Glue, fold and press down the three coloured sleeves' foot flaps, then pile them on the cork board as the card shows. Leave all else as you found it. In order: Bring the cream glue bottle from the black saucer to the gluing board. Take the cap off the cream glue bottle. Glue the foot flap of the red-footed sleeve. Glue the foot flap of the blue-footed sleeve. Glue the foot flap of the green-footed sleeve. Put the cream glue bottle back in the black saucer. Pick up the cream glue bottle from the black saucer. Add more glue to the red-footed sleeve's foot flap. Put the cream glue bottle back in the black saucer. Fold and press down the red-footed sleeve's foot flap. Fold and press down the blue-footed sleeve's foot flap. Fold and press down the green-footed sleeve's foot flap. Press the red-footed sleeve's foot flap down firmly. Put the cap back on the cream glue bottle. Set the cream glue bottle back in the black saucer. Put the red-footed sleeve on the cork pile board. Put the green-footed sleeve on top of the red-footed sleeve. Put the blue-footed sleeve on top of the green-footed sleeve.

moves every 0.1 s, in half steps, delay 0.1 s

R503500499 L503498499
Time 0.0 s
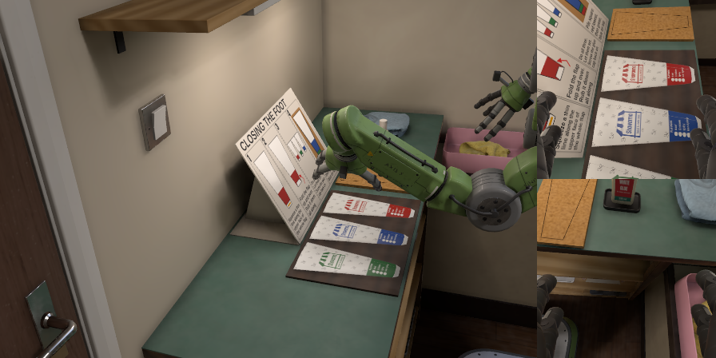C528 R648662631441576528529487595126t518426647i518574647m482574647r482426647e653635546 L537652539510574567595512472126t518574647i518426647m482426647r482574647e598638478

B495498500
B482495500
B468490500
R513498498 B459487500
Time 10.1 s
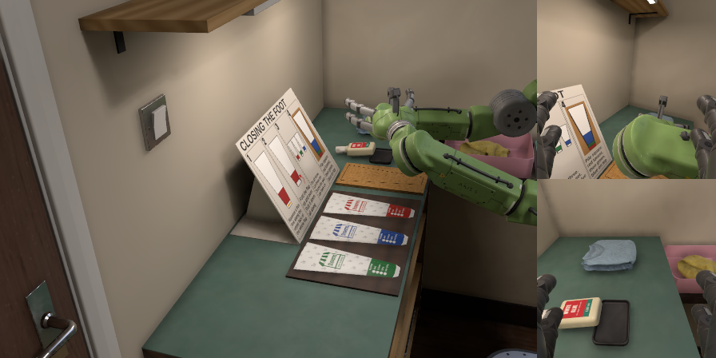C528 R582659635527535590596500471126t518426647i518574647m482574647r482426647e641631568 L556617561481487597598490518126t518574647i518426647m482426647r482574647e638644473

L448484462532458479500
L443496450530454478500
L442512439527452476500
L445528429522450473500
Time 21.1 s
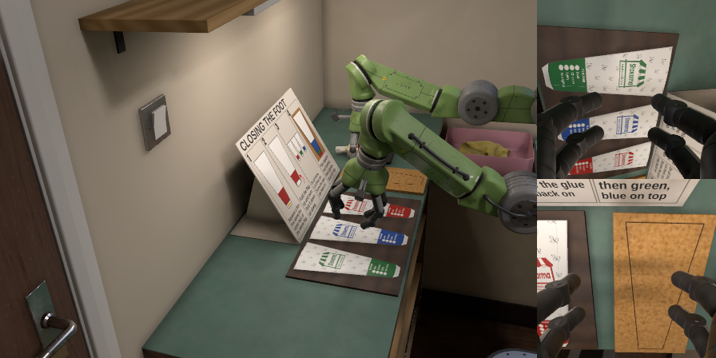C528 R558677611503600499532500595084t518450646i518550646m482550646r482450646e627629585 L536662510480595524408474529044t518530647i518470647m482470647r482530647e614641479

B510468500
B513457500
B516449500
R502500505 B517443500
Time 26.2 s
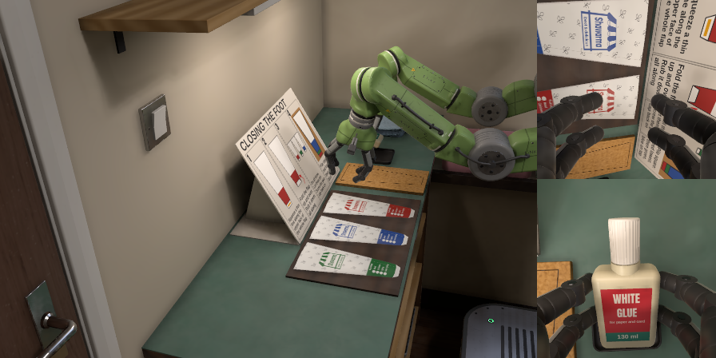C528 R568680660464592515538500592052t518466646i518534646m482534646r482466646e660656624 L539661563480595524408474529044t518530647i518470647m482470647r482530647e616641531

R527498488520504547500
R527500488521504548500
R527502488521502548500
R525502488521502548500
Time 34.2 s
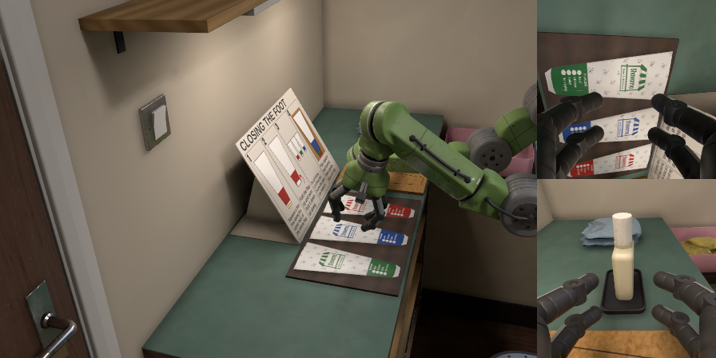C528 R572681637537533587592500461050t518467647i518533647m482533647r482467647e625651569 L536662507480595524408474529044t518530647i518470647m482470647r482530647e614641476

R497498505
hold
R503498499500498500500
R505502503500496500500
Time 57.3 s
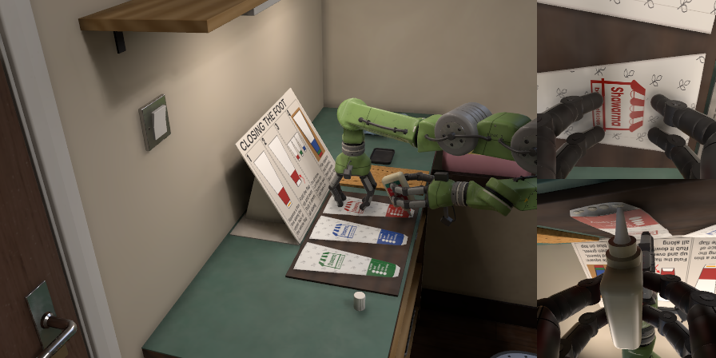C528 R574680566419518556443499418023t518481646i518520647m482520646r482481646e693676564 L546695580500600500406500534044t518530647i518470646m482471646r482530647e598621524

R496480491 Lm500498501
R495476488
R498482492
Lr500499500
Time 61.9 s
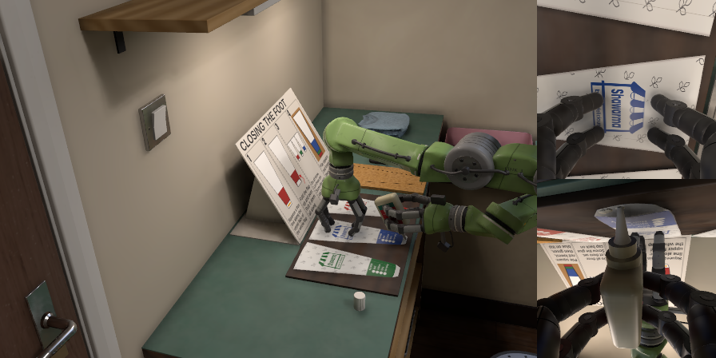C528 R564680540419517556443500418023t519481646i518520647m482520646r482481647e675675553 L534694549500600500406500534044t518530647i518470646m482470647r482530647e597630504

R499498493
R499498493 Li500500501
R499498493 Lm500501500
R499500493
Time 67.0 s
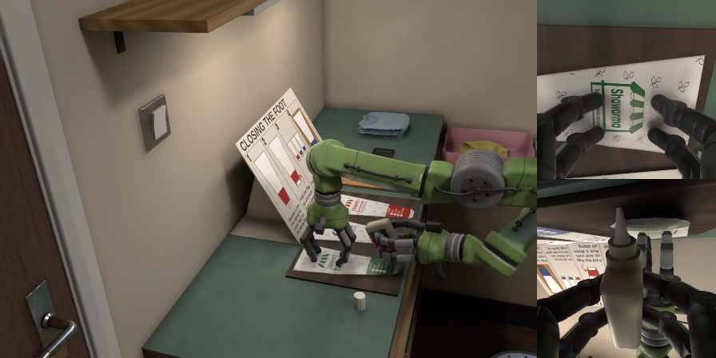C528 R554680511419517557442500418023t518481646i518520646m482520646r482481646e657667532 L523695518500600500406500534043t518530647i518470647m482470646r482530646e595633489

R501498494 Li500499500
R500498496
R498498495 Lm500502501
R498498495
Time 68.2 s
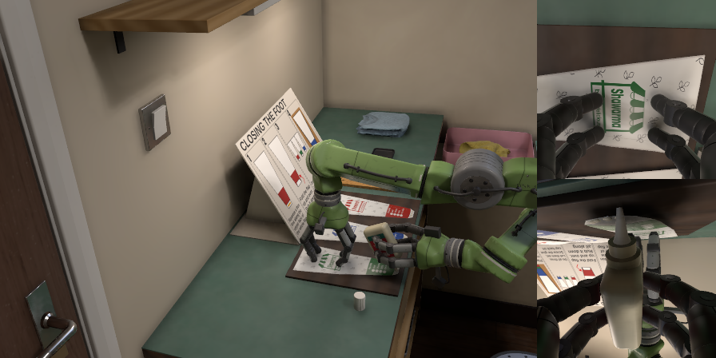C528 R553680507419517557442500418023t518481646i518520646m482520646r482481646e655665528 L523695518500600501406500534044t518530647i518470646m482470647r482530646e595633489

R498500495 Li500501500
R498498495
R499498493
R499494493
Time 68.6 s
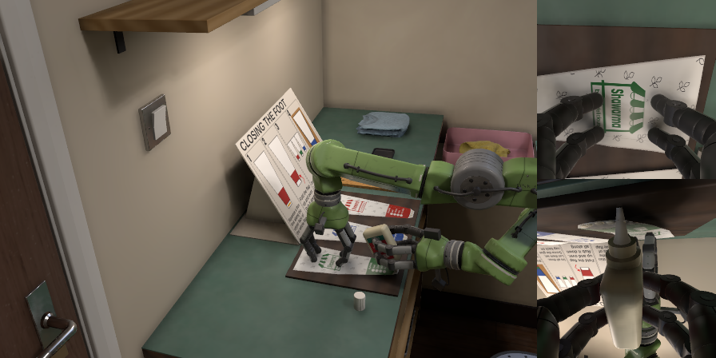C528 R552680505419517557442500418023t518481646i518520646m482520646r482481646e654664527 L523695518500600500406500534044t518530647i518470646m482470647r482530646e595633489

R500488496
R500480496
R499476493
R498478492
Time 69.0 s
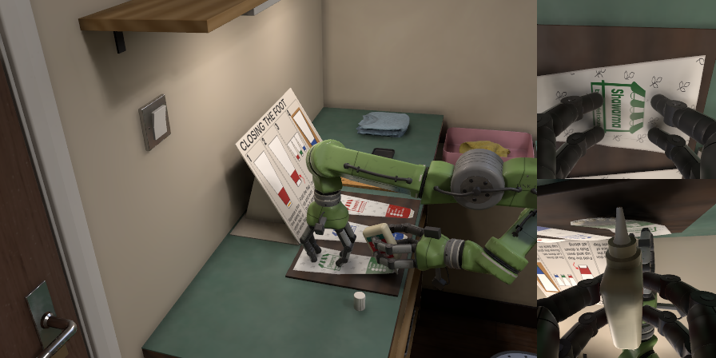C528 R552677504419517557443500418023t518481646i518520646m482520646r482481646e653663526 L523695518500600500406500534044t518530647i518470646m482470647r482530646e595633489

hold
Li500500501
hold
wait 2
R505494523514496492500 L504500500m500501500
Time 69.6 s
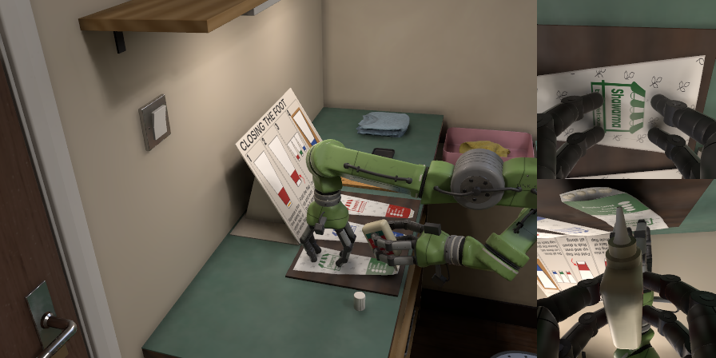C528 R551675503419517557442500418023t518481646i518520646m482520646r482481646e653663525 L523694518500600500406500534044t518530647i518470647m482470647r482530646e595633489

R512490550527494480500 L504494500
R518484576541490467500 L504484502
R521480596552488460500 L504476502t500502500i500497500m500497500r500502500
R522482606557486458500 L504478502t500508500i500492499m500491500r500508500
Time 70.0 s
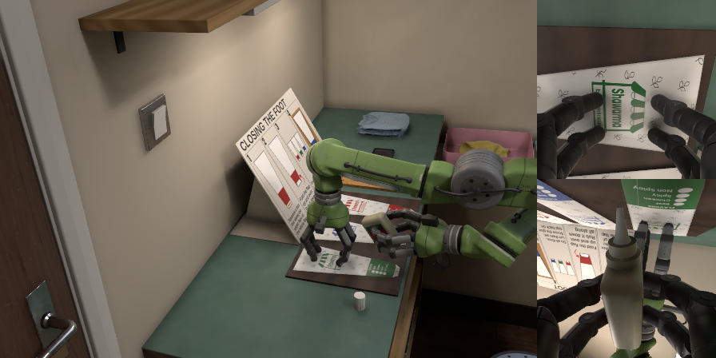C528 R554673516419520556451530418023t518481646i518520646m482520646r482481646e660669537 L523692518500600500406500534044t518530647i518470647m482471647r482530646e595632489

R522484606558486456500 L503484499t500513500i500487499m500486500r500513500
R522486606558486456500t501510497i499484495m499485495r499515495 L500490500t500516500i500483500m500483500r500517500
R520486605558486456500 L504494500t500517500i500482500m500482500r500518500
R522488606558484456500 L519492499t500518500i500481500m500481500r500519500
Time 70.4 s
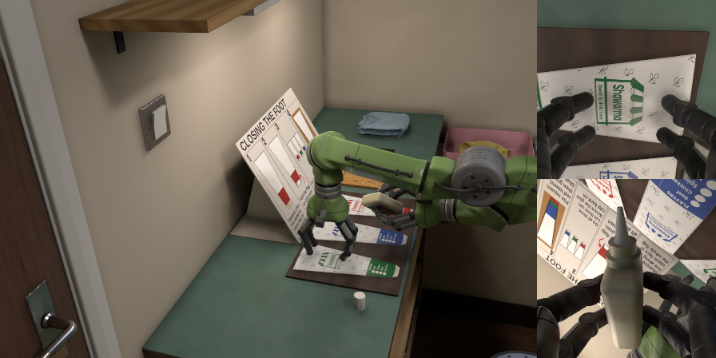C528 R558670542420523555482579441023t519481646i518520647m482520646r482481646e670673550 L524690518500600500406500534080t518548647i518453647m482453647r482547647e595631489

R523490604558484456500 L534488500t500517500i500482500m500481500r500519500
R523492604558488456500 L544486499t500518500i500482500m500482500r500518500
R523494604556492456500 L548484499t500513500i500485499m500485499r500515499
R521498603555496453500 L548484499
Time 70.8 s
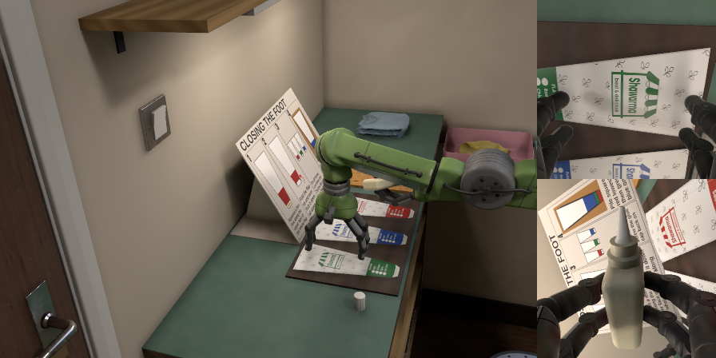C528 R562668562422526557513596475023t519481646i518521647m482520646r482481646e680673558 L531687518499600501406499534121t518569647i518432647m482432647r482568647e603633487

R520500602554502452500 L548486499t501504500r500503500
R520500602549512447500e499500502 L548486496e534494491
R518504601545522443500e458500493 L547486498t500501499
R516506600542526441500 L538488498
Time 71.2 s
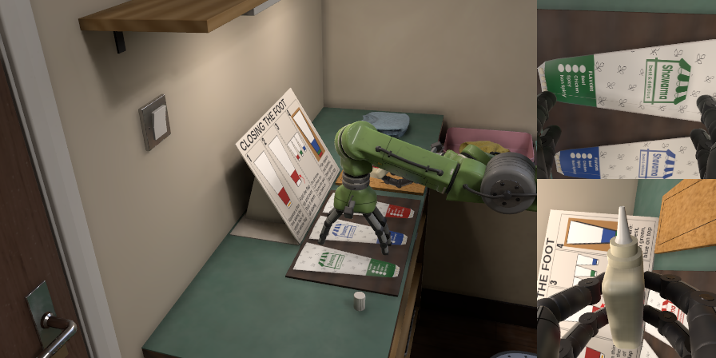C528 R567669586435530570550586510023t519481646i518521647m482520646r482481646e678673559 L541684518499600501406499534126t519575647i518426646m482426646r482574647e612633485

R516506600536526438500 L526492498t500499500
R515508602530526437500 L516494500
R515510602526526437500
R517512603518526437500
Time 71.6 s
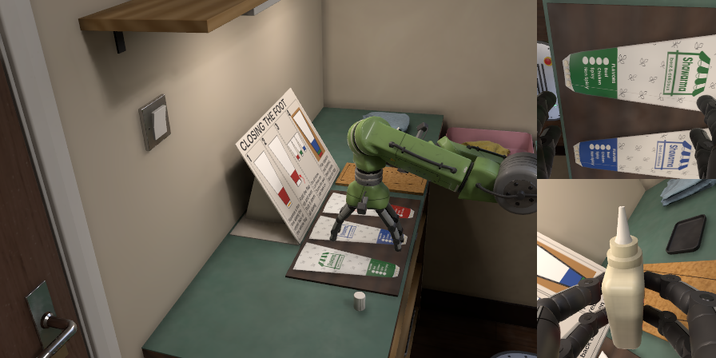C528 R571671609465533587585550516023t519481646i518521647m482520646r482481646e666670559 L546682518499600500406499534126t518574647i518426646m482426646r482574647e615633484

R518512601510528440500
R516514600505530446500
R513516601502532455500i499483494m499485495r499514495
R515518602499538472500
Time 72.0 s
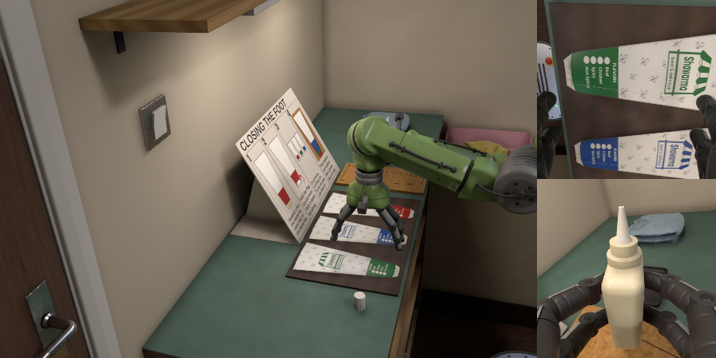C528 R575675632499535594600508498023t519481646i518520647m482520646r482481646e649665565 L546683518500600500406500534126t519574647i518426646m482426646r482574647e614633484

R514518599499542490500
R511514579500536500500
R509508555501526503500
R505502528501514503500
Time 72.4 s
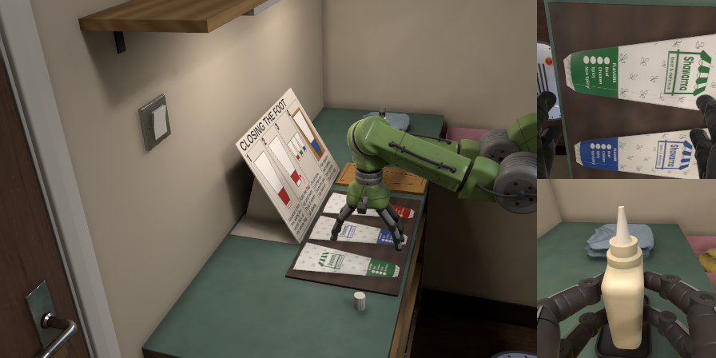C528 R579679653529534589595499469023t519481646i518520647m482520646r482481646e635656574 L546683518500600500406500534126t519574647i518426646m482426646r482574647e615633484

hold
hold
hold
hold
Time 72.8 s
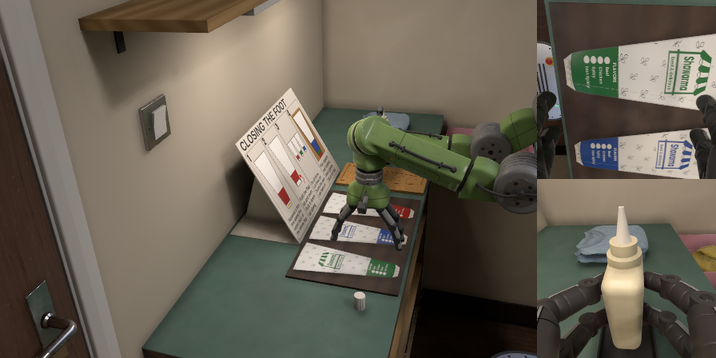C528 R579679654531534589594500467023t519481646i518520647m482520646r482481646e634656575 L546682518500600500406500534126t519574647i518426646m482426646r482574647e615633484

L500500500
R502506501
R504522502
R504530502
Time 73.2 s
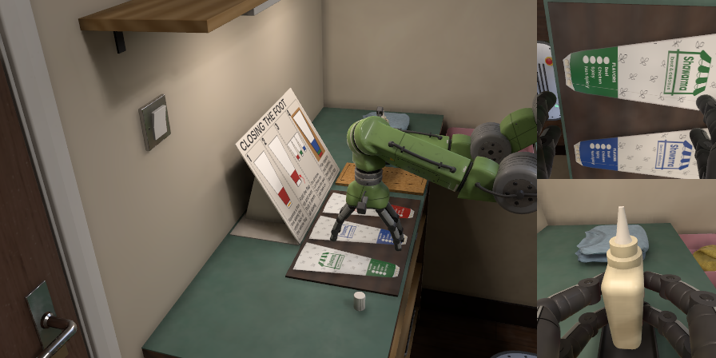C528 R579681654531535589594500467023t519481646i518520647m482520646r482481646e634656575 L546683518500600500406500534126t519574647i518426646m482426646r482574647e614633484

R504528502
R503522499
R503516499
R501510498t500505499i500491497m500492498r500507498
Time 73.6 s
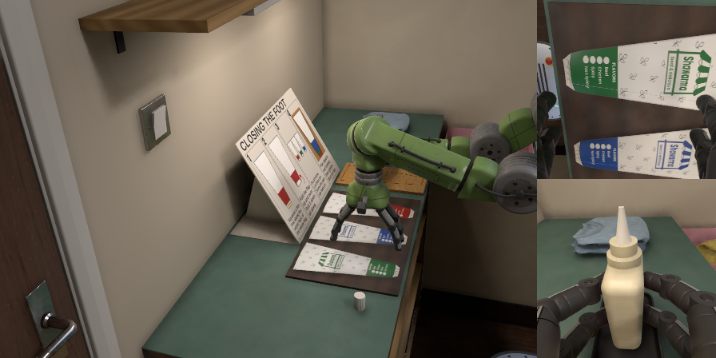C528 R580687655531534589594500467023t519481646i518520647m482520646r482481646e633656576 L546683518500600500406500534126t519574647i518426646m482426646r482574647e614633484

Rt501500500i500499500m500499500r500501500
Rt500499500i500501500m500501500r500499500
Rt500499500i500502500m500502500r500499500
R503498499t500498500i500502500m500502500r500498500
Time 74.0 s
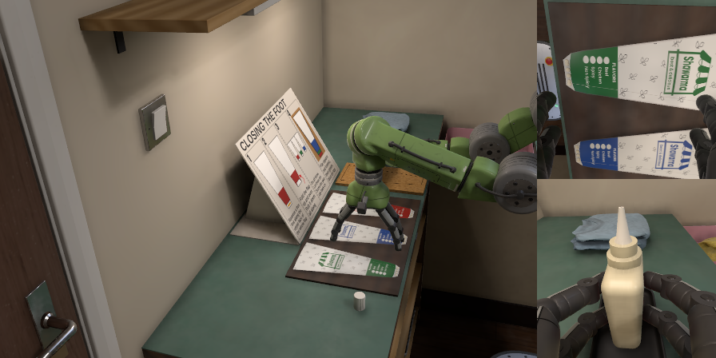C528 R579688655531534589595500467026t519480647i518522647m482522647r482479647e633656576 L546683518500600500406500534126t519574647i518426646m482426646r482574647e614633484

Rt500497500i500502500m500502500r500497500
Rt500492500i500508500m500508500r500491500
Rt499489500i500510500m500510500r500489500
hold
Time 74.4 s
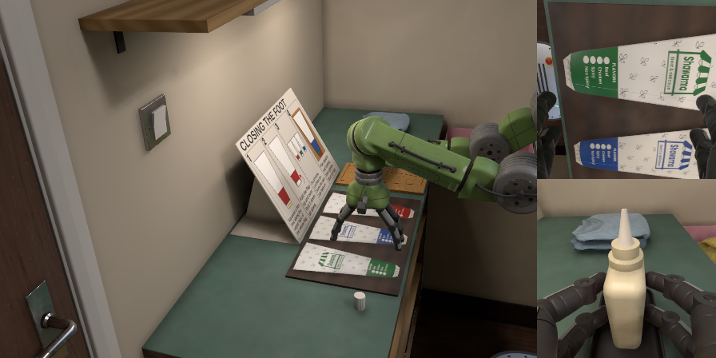C528 R579688655531534589595500467041t519472647i518529647m482529647r482472647e633656576 L546683518500600500406500534126t519574647i518426646m482426646r482574647e614633484

hold
hold
hold
R500496488 L504498505
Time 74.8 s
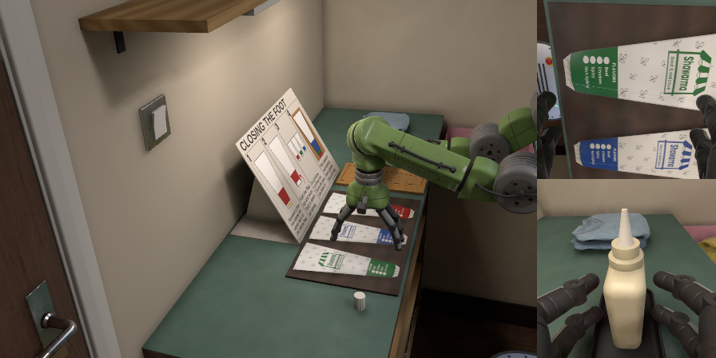C528 R579688655531534589595500467050t518467647i518533647m482533647r482467647e633656576 L546683518500600500406500534126t519574647i518426646m482426646r482574647e614633484

R492492473 L508498514
R485484453 L513496526
R478474431 L518496537
R481468419497506505500t500495500i500505500m500505500r500495500 L519496545
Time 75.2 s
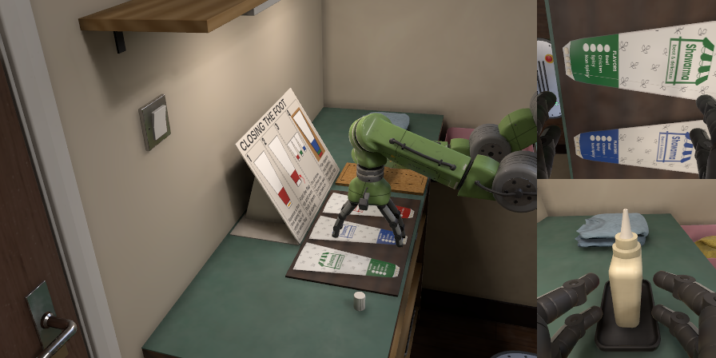C528 R576685645530535589595500468050t518467647i518533647m482533647r482467647e632656571 L548682523500600500406500534126t519574647i518426646m482426646r482574647e615633486

R489466416491512516500t500489500i500510500m500511500r500489500 L521496546
R503476415485522531500t500486500i500513500m500514500r500486500 L522496546
R519494415478532545500 L521494548
R528504415473538554500 L520494547
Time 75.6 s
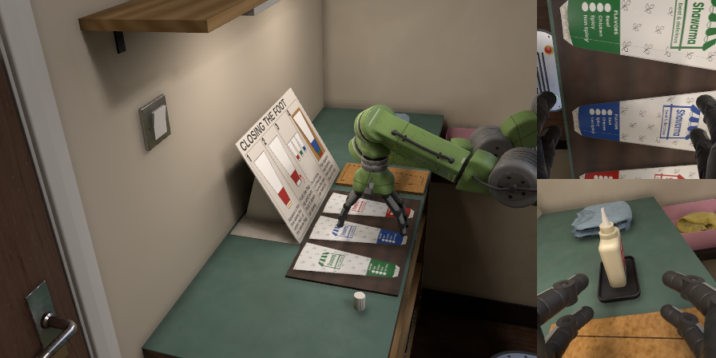C528 R577681623533555577584520450077t518453647i518546647m482546647r482454647e632654566 L553682535500600500406500534126t519574647i518426646m482426646r482574647e615633491

R530506416472538555500 L521496546
R530506416472540555500 L522496546
R531508414472540555500 L521494546
R531508414472540555500 L521496546
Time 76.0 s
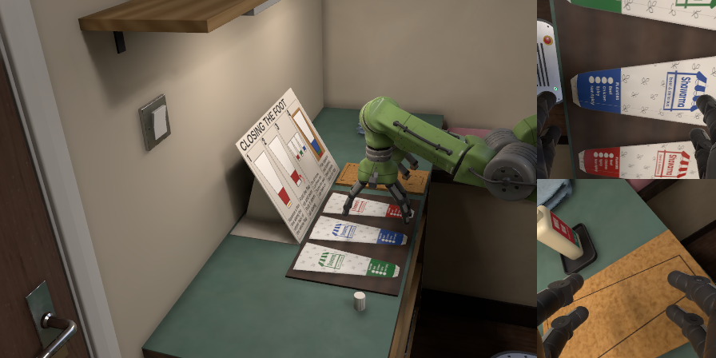C528 R582683607524578558558536427078t518452647i518547647m482548647r482453647e641655563 L556681544500600500406500534126t519574647i518426646m482426646r482574647e615633496

R533508415472540555500 L521496546
R533508415472538555500 L521496546
R533510415470538554500e581532490 L521496546
R533510415470538554500 L520496547
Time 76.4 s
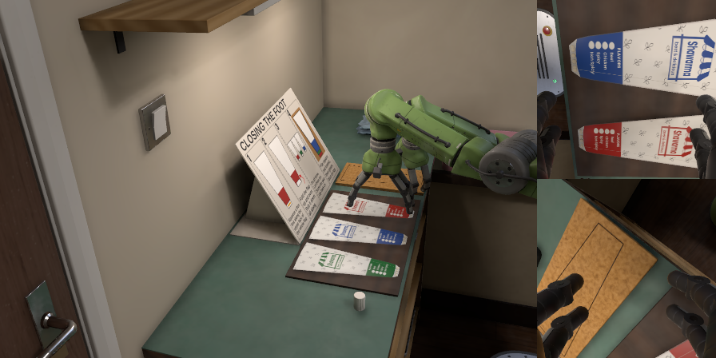C528 R588686587500593536519536408078t518452647i518547647m482548647r482453647e659658561 L561680555500600500406500534126t519574647i518426646m482426646r482574647e615632502

R533512415472538555500 L520496547
R534512414472538555500 L519494545
R534512414470538554500e610538499 L521496546
R529510422473534549500 L519496540
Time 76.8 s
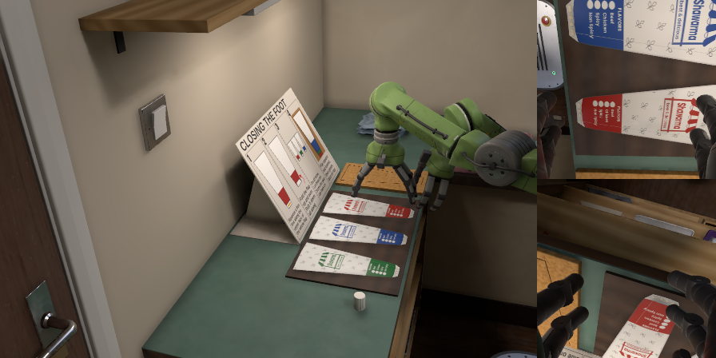C528 R594688568468592522481516403078t518452647i518547647m482548647r482453647e680671559 L565680566500600500406500534126t519574647i518426646m482426646r482574647e614630508

R523508437479526539500 L516496529
R515506460487516525500 L508498518
R508502481 L502498505
L500498500
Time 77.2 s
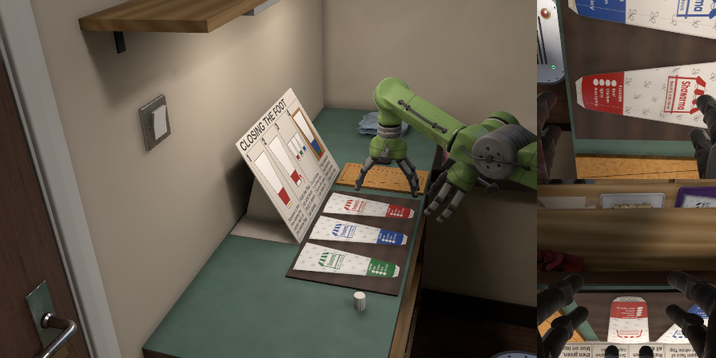C528 R597689559453587518466501406078t518452647i518547647m482548647r482453647e692673561 L567679570500600500406500534126t519574647i518426646m482426646r482574647e614629511

R499500497499500502500
hold
R503498499
R503498499t500505502i500499501m500498501r500502501
